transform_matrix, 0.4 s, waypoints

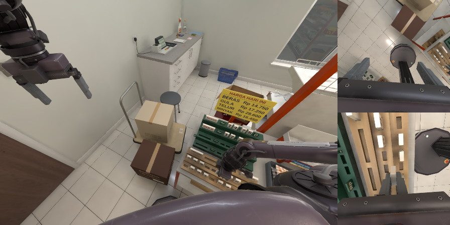R 236 -348 114, 0 0 -100, -76 65 0, 11. L 474 228 596, 0 0 -100, 0 -100 0, 110. Base. Head -14 48. Camera 131 -19 829, 65 -16 -74, -24 -97 0
right matrix: -0.653 -0.757 0.003 0.236 -0.757 0.653 0.002 -0.348 -0.003 -0.001 -1.000 0.114; gripper: 0.011
left matrix: 1.000 0.001 -0.003 0.474 0.001 -1.000 0.000 0.228 -0.003 0.000 -1.000 0.596; gripper: 0.110
base: 0.000 0.000 0.000
head: -0.239 0.836

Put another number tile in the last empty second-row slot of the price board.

right matrix: -0.653 -0.757 0.002 0.298 -0.757 0.653 0.002 -0.482 -0.003 -0.001 -1.000 0.178; gripper: 0.000
left matrix: 1.000 0.001 -0.002 0.475 0.001 -1.000 0.000 0.227 -0.002 0.000 -1.000 0.596
